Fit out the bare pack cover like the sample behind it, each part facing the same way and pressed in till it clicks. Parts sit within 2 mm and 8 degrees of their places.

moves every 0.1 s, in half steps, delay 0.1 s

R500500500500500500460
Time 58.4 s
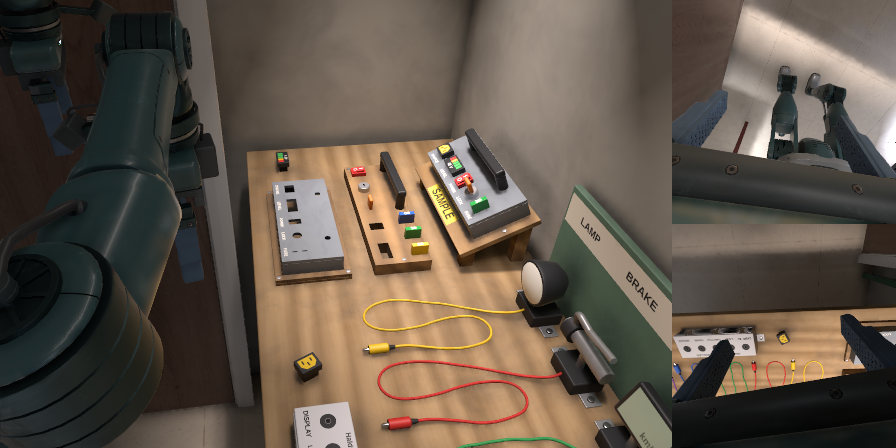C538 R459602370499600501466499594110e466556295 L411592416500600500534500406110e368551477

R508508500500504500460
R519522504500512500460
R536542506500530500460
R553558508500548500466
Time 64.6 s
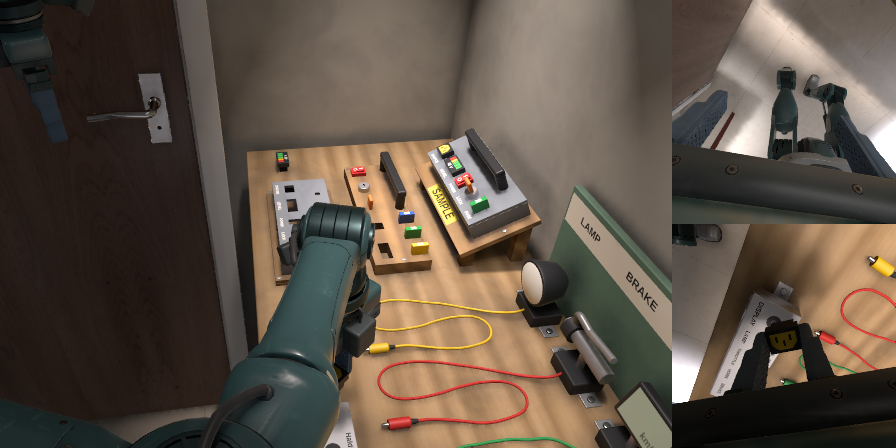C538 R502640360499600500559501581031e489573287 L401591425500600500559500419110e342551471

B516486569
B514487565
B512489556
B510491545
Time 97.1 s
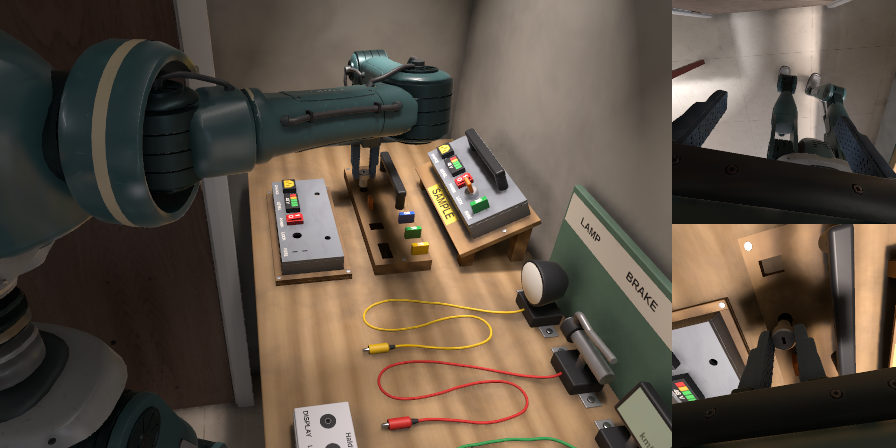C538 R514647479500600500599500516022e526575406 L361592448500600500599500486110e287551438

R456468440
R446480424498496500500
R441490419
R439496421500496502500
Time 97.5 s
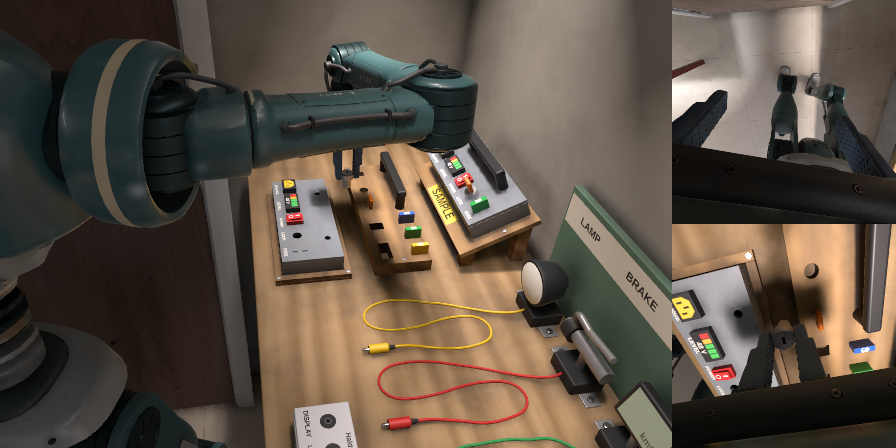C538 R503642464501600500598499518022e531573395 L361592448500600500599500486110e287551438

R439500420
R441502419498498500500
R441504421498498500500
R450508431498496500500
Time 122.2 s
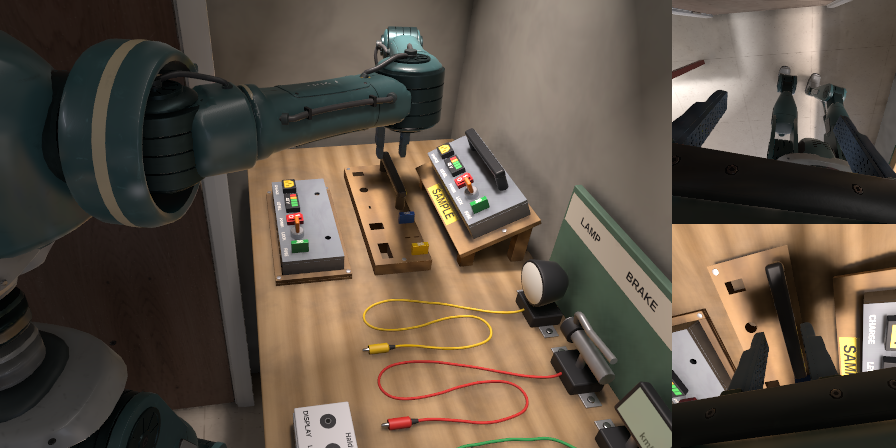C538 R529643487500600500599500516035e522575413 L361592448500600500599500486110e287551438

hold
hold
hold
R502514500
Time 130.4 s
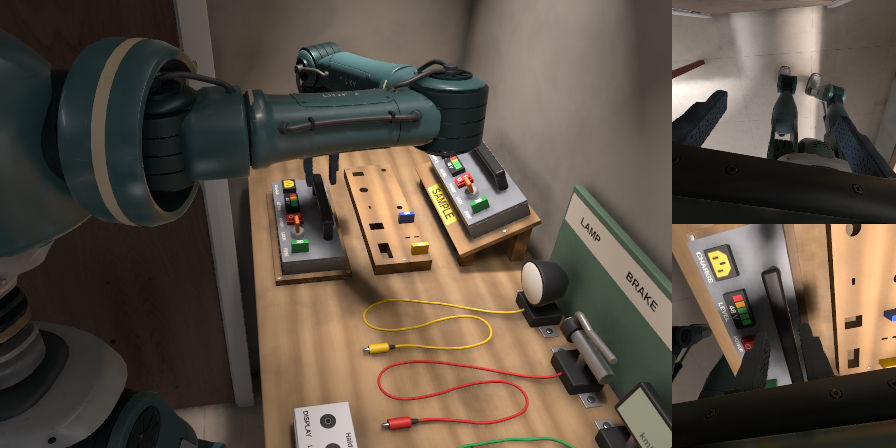C538 R494635458500600500598500518031e532570392 L361592448500600500599500486110e287551438

R500428500
R500442500
R500464500
R498484500
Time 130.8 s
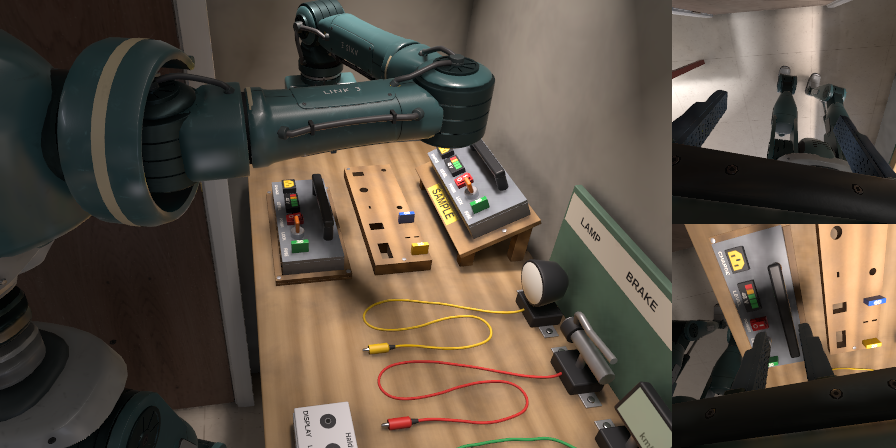C538 R495621458500600501598500517031e532567392 L361592448500600500599500486110e287551438

hold
hold
hold
hold
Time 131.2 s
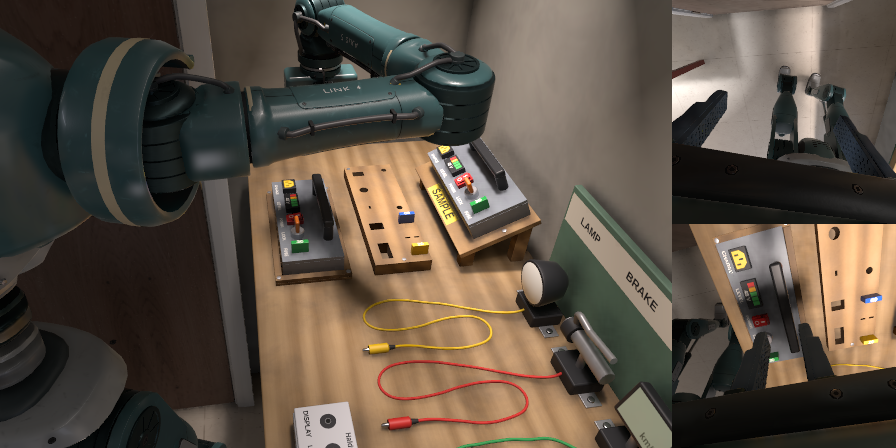C538 R494620458500600500598500517031e532567392 L361592448500600500599500486110e287551438

hold
hold
hold
hold
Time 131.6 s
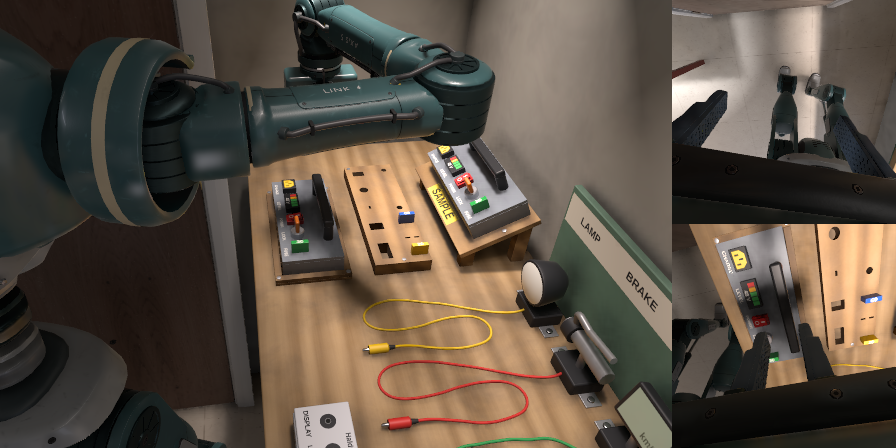C538 R494620458500600500598500517031e532567392 L361592448500600500599500486110e287551438

hold
hold
hold
hold
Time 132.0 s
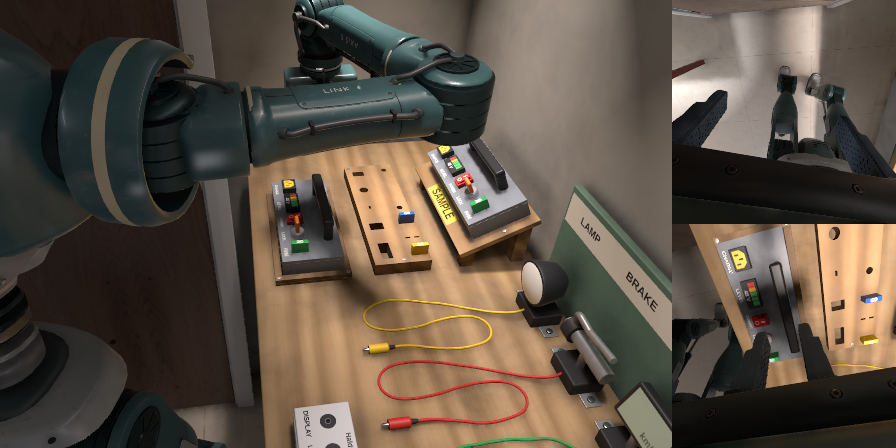C538 R494620458500600500598500517031e532567392 L361592448500600500599500486110e287551438

done
